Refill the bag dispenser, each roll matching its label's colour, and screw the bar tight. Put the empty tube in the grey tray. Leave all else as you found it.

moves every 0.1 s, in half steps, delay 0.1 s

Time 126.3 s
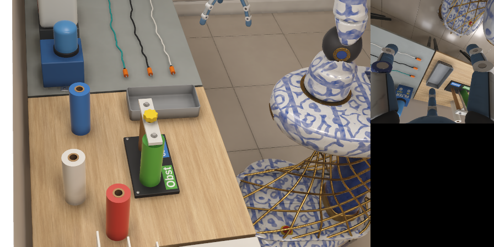C544 R555740622501600500508500400142t500418647i571541647m429541647e621646586

hold
B503502500
B511508500
B521516499
B531523499
B538529499
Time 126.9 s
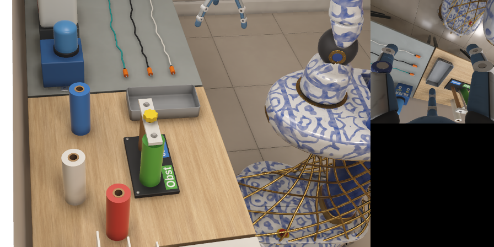C544 R550740617500600500508500400142t500418647i571541647m429541647e617646582

B541532499
B542532499
B539529499
B533525499
B526519499
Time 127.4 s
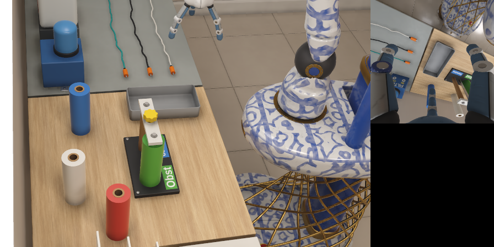C544 R530741600501600500508500400142t500418647i571541647m429541647e598646565

B516512500
hold
hold
hold
hold
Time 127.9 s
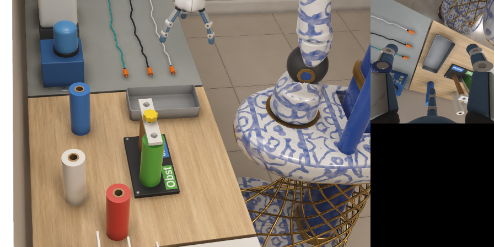C544 R526740595501600500508500400142t500418647i571541647m429541647e591646559

hold
hold
R497500490500514500500t500502500i499499500m501499500
R494500478500532500500t500507500i494497500m506497500
R490500462500560500500t500512500i490494500m510494500
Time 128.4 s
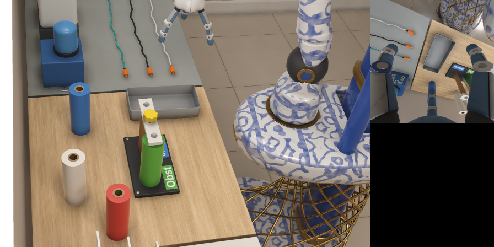C544 R525740593501600500497500400142t500421647i569540647m431540647e591646558

R485500449500582500500t500511500i490495500m510495500
R482500437500596500500t500509500i491495500m509495500
R480500433500602500500t500506500i491495500m509495500
R480498433498606501500t500505500i491494500m509494500
R481500435498606501500t500505500i491494500m509495500
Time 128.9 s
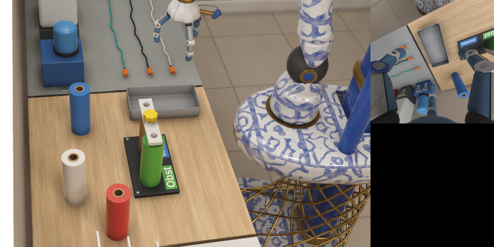C544 R520740577500600501423501437110t500435647i554531647m446531647e592646556

R482500432498606501500t500506500i491495500m509495500
R480500433498604501500t500507500i497498500m503498500
R480500433498606501500t500508500i496498500m503498500
R481500435497604499500t500503500i499500500m500500499
R483500434497604499500t500505500i488493499m512493499
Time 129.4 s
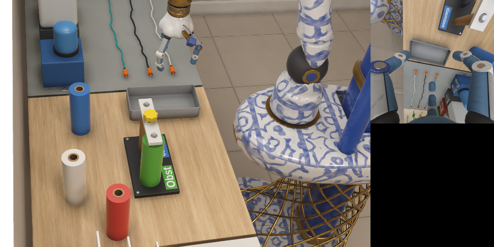C544 R516741561500600501402500518094t500444647i547527647m453527647e590646553

R481498435498604501500t500499500i499499500m501499500
R481498435500604500500t500503500m501500500
R481500435500604500500m496502500
R480502433498606501500
R483502434498604501500
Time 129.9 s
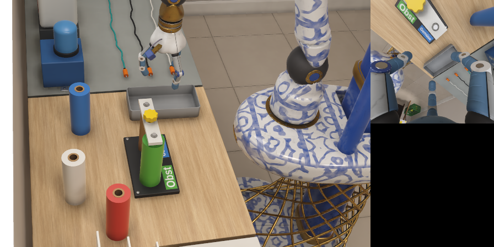C544 R510741542501600500467500594088t500447647i545526647m455526647e585648549

R484500436498604501500t500501500
R481502435498606501500
R482502437498604501500
R483504438500604500500
R484506440500604500500
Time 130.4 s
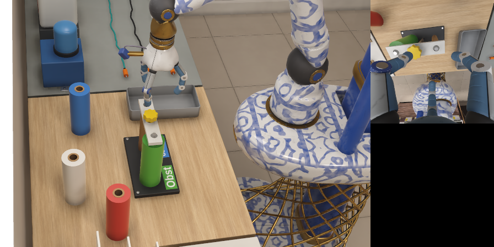C544 R505741525500600500558500582088t500448647i545526647m455526646e579650542

R485508446498598501500
R489508460498574501500
R493508476500550500500e495508466
R497510486500536500500e505512444
R497510490498522501500e507510452
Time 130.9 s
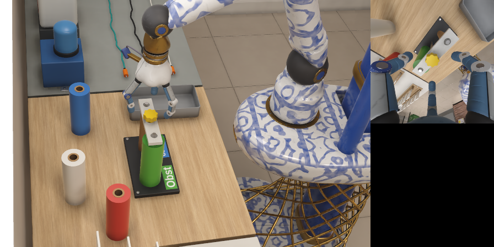C544 R503743516500600500594499535088t500448647i545526647m455526646e576652536

R498508497498510501500e502506476
R499506503500504500500
hold
hold
hold
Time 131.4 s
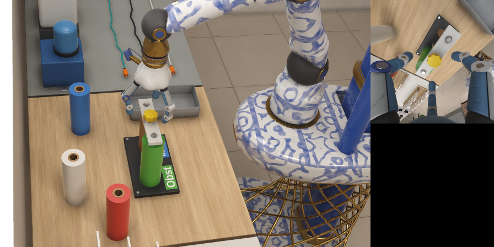C544 R502745516500600500596500528088t500448647i545526647m455526646e577653529

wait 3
R501514502500496500500t500503499i497499499m503499500
R502528503500494500500t500508499i493496499m508496500
R505534504500492500500t500512500i490494500m511494500
R505530504500494500500t500512500i490494500m510494500
R502518503500496500500t500512500i490494500m510494500
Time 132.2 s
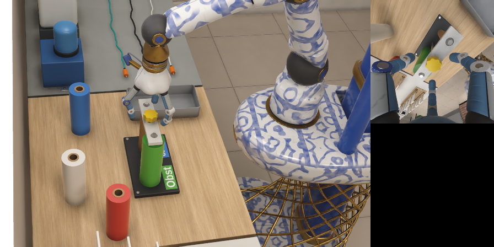C544 R503750516500600500595500531075t500454646i540523646m461523647e576654528

Rt500512500i490494500m510494500
Rt500512500i490494500m510494500
Rt500512500i490494500m510494500
Rt500512500i490494500m510494500
Rt500502500i495497500m505497500
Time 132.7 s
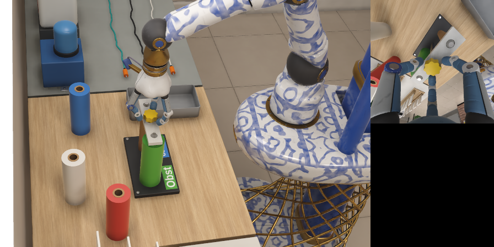C544 R503752516500600500594500533041t500473647i525514647m475514647e576654528

Rt500507497i490495496m510494496
Rt500518490i477487486m522487486
R500500500500496500500t500522488i474485483m526486483
R500498500500490500500t500521489
R501496502500482500500m523487486
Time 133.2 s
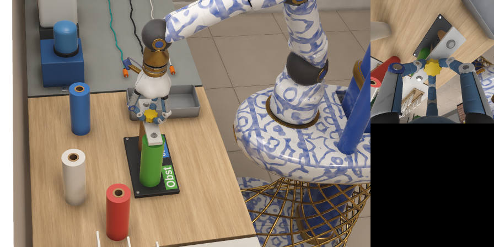C544 R503752516500600500594500535028t500479645i520511646m481510645e575655528

R501496502500476500500t500519491
R501496502500468500500i476485485
R501496502501460502500m524488486
R501496502501454502500
R501496502500446500500
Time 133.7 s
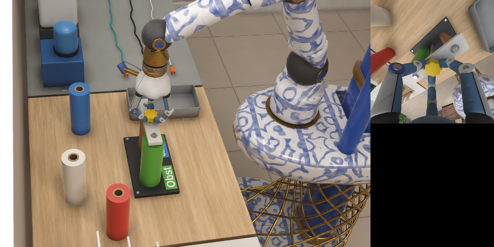C544 R503752516500600500580500560028t500479645i520511645m481510645e575654530

R500496500500434500500t500521489i475484483m526488484
R500496500500422500500t500520490i476484484m525488485
R500496500501408502500i475484483m526488484
R501496502501396502500t500523488i471482480m529485481
R501496502501390502500t500526485i468480476m532483477
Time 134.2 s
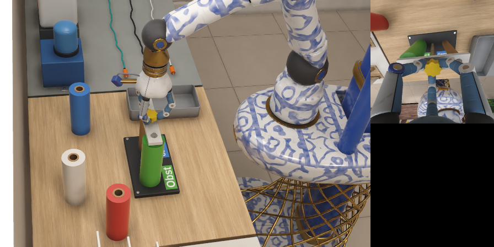C544 R503752516500600500523500597028t500479645i520511645m481510645e574654533

R498496501500388500500t500527484i467479474m533483476
R498494501500386500500
R498494501501388502500
R498494501501388502500
R500494500498388501500
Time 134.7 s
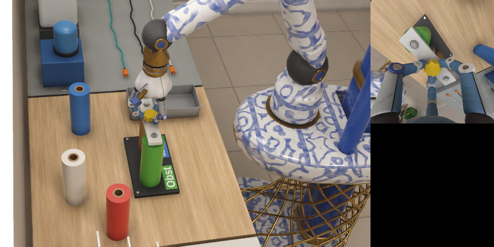C544 R503753517500600500429500570027t500479645i520511645m481510645e573653537

R499494498498386501500
R499494498501388502500
R499494498501390502500
R499494498498388501500
R499494498498386501500
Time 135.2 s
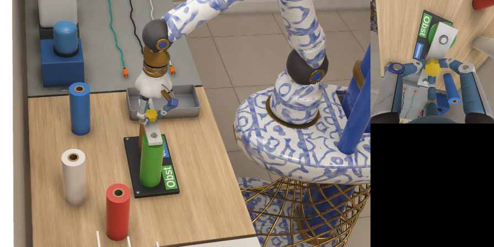C544 R503753517500600501401500486027t500479645i520511645m481510645e572653540

R499494498500386500500
R501494497500388500500
R501494497500388500500
R501494497498388501500
R502494499498388501500
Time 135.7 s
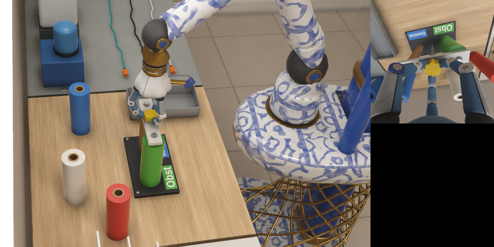C544 R503753517500600501470501405027t500479645i520511645m481510645e570653544

R502494499500388500500
R502494499500388500500
R502494499500388500500
R502494499500388500500
R503494501500388500500
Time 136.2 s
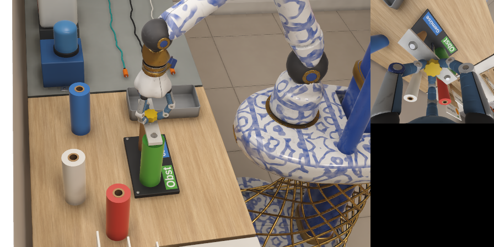C544 R503753517500600500558500419027t500479645i520511645m481510645e569654548

R503494501500390500500
R503494501501390502500t500526485i468478474m533484476
R503494501501392502500
R501494502500410500500
R502496503500430500500
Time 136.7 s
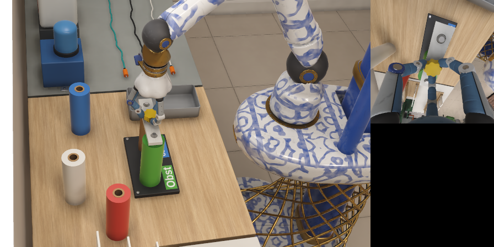C544 R503752516500600500599500514027t500479645i520511645m482510645e567654553

R502496503500444500500e490506527
R502496503500448500500e472520560
R500494504500466500500e475520558
hold
hold
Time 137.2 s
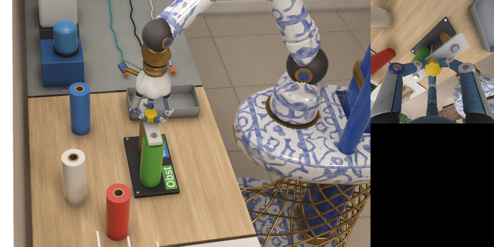C544 R503753516500600500584500555027t500479645i520510645m482510645e563658562

hold
Rt500515493i480487488m520491489
R500494504500504500500t500501499i498499499m502499499e498502508
R500494504500510500500t500499500i501500500m499500500e495504512
R499494503500522500500t500499500i501501500m499500500e499502505
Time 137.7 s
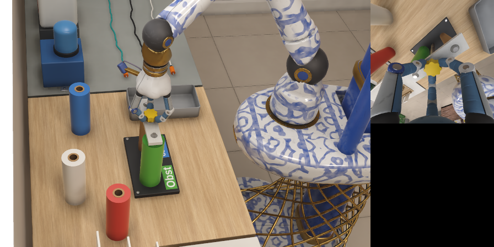C544 R503752516500600500585500553031t500477645i521511646m480511645e562658563

R499496503500556500500t500499500i501501500m500501500
R501496502500592500500t500499499i502501499m499501499
R500498500499610498500t500498499i503501500m498500499
R500500500499612498500t500498499i502501500
R500500500499610498500
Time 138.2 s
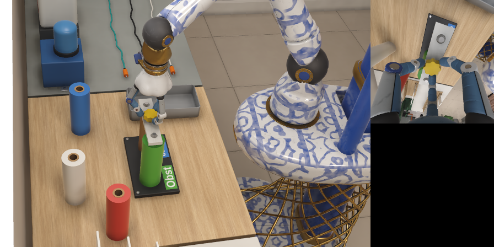C544 R503752516500600500598500478037t500474645i524512646m477513645e565656559

R500500500502612499500t500499500i501501500m499500500
R500500500502612499500t500499501m499501501
R500500500499610498500t500498501i502502500m498502501
R500498500499612498500t500497501i501502501m498502501
R500500500500610500500t500498501i501502501m498502501
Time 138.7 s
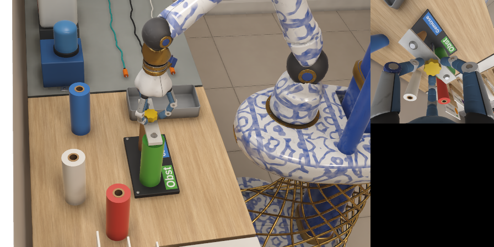C544 R503752517500600500532500405041t500472646i526514646m475514646e567654553

R502500499500610500500t500498501
R502500499500612500500
R500498500500612500500
R500500500499610498500
R500500500499612498500
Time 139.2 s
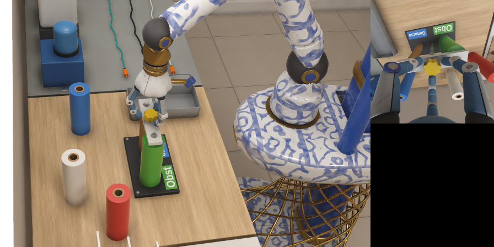C544 R503752516500600500444500417044t500470647i526515647m474515647e569654549

R500500500500610500500
R500500500500610500500
R500500500500612500500
R500498500500612500500
R500498500500612500500
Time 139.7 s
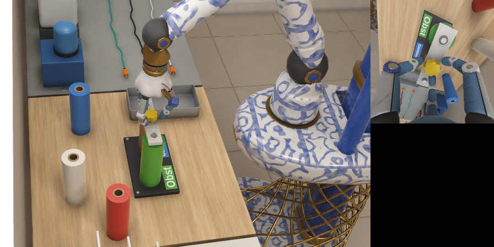C544 R503752516500600500400500504044t500470647i526515647m474515647e570653545

R501500502498612501500
R500500500498612501500
R500498500499610498500
R500500500499612498500
R500500500500610500500
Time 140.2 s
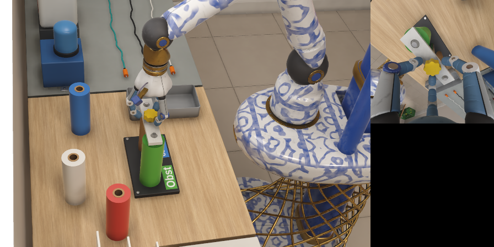C544 R503752517500600500460500592044t500470647i526515647m474515647e572653540

R502500499500612500500
R500500500500612500500
R500500500500610500500
R500498500500610500500
R502500499499608498500
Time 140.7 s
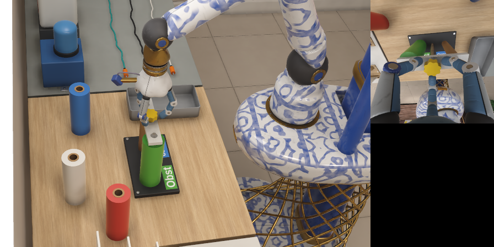C544 R503752516500600500557500582044t500470647i526515647m474515647e573653537

R500500500499586498500
R500500500500562500500
R500500500500550500500
R500502500500546500500e506504471
R500500500500538500500e513508451
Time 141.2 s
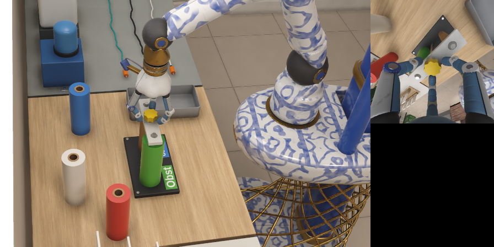C544 R503752516500600500592500539044t500470647i526515647m474515647e574653535

R502498499500522500500
R500498500
hold
hold
Rt500504500i496498500m504498500
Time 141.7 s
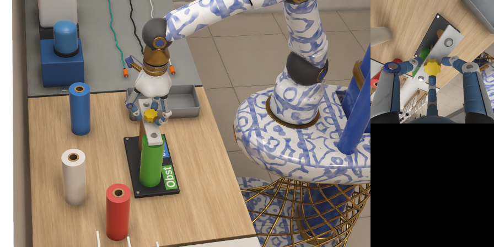C544 R503752516500600500597500526044t500470647i526515647m474515647e576654529

R501498502500496500500t500510500i491495500m509495500
R500498500500490500500t500512500i490494500m510494500
R500498500500480500500t500503499i496497498m504497498
R500498500502446499500t500505497i492495496m507496496
R500498500501410502500t500509495i488492493m512493493
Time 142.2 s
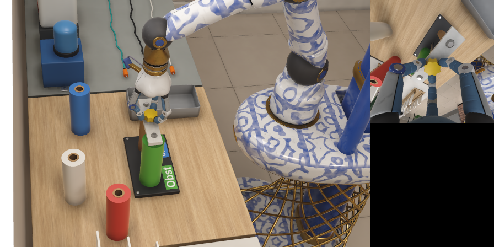C544 R503752517500600500590500544032t500475647i520512646m479512646e575654530

R500498500501392502500i489493495m511494495
R500496500500390500500t500508497
R500496500500390500500i491493495
R500496500500386500500
R502496499500386500500m511494495
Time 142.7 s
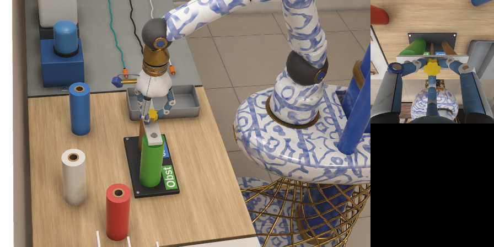C544 R503752517500600500511500599030t500476646i520512646m480511646e574653534

R500496500500390500500
R500496500498390501500
R500496500500388500500
R500496500500388500500
R502496499501388502500
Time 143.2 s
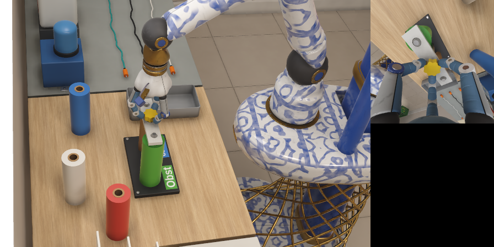C544 R503752517500600500421500561030t500477646i520512646m480511646e573653538

R502496499501390502500
R500496500500388500500
R500496500500388500500
R501496502500388500500
R501496502500390500500
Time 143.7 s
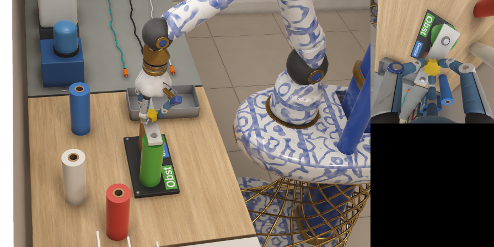C544 R503752517500600500407500465030t500477646i520512646m480511646e572653541

R500496500500390500500
R500496500501388502500i491492496
R500496500501388502500
R501496502500388500500
R501498502500388500500
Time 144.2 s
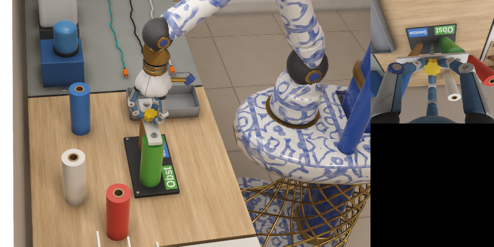C544 R503752516500600500481500402030t500476646i520511646m480512646e570653545

R501498502500388500500
R501496502501388502500
R500496500501388502500
R500496500500388500500
R501498502500388500500
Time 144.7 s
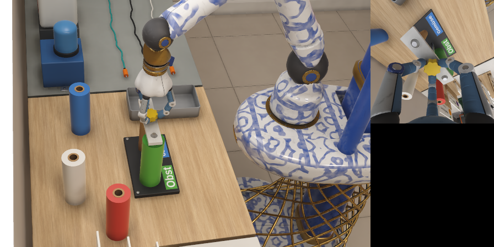C544 R503752516500600500573500432030t500476646i520511646m480512646e569654549

R501498502500388500500
R501496502500390500500
R500496500500392500500e497500511
R500498500498412501500
R500498500498434501500
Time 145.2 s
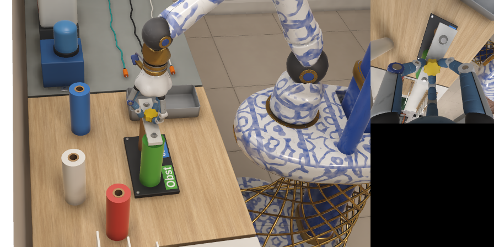C544 R503752516500600500599500515030t500476646i520511646m480512646e568654552

R501498502500444500500e486508531
R501498502500448500500t500505498i495495497m507496497e469522566
R499496503500466500500e473522562
hold
Rt500507497i495495497m510496496
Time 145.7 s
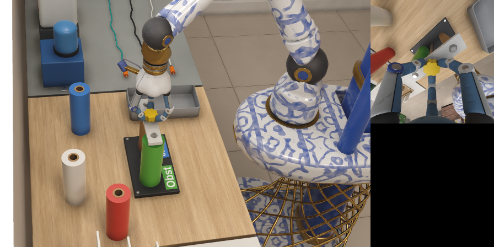C544 R503752517500600500584500555031t500476646i520511646m479511646e563658562

Rt500508497i493494497m511495496
Rt500507497i494495497m509495496
Rt500502499i498498499m503498499
R500496500500502500500t500499500i501500500m499500500e498502508
R500496500500508500500t500498500i501501500m499501500e497504511
R500496500500518500500t500498500i502501500m498501500e498502508
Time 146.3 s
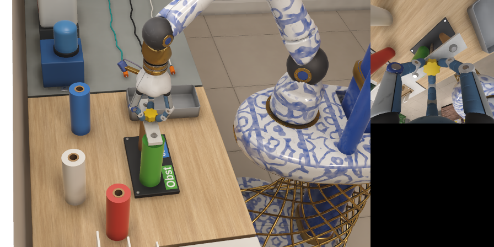C544 R503751517500600500585500552034t500474646i521512646m478512647e562658564

R500498500500550500500t500498500i502501500m498501500
R500498500500586500500t500497500i503502500m497502500
R500500500500608500500i503502500m497502500
R502500499499612498500t500498500i503502500
R500500500499610498500
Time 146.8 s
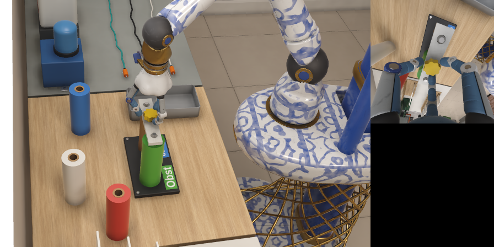C544 R503751517500600500598500480042t500471646i524514646m474514647e565656559

R500500500500612500500t500499500i502501500
R500498500500612500500
R502498499500612500500
R500500500500612500500
R500500500499612498500
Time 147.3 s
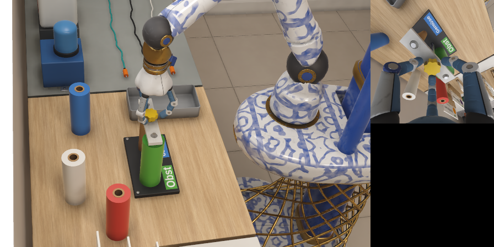C544 R503751517500600500544500410044t500470646i526515646m474515647e567654554

R500500500499610498500
R500500500500610500500
R500500500500612500500
R500500500500610500500
R500500500499610498500
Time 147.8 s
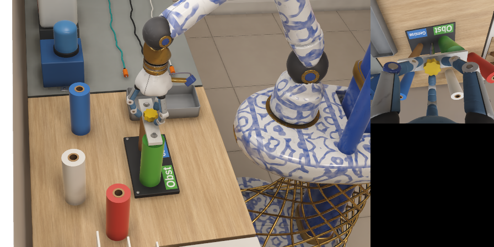C544 R503751517500600500438500421044t500470646i526515646m474515647e569653548

R500498500499610498500
R500498500500612500500
R500500500500612500500
R500500500500610500500
R500500500500612500500
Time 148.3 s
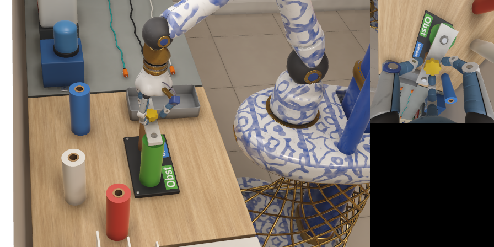C544 R503751517500600500401500511044t500470646i526515646m474515647e571653544

R500500500500610500500
R500500500500612500500
R500498500500612500500
R500498500498610501500
R500500500498610501500
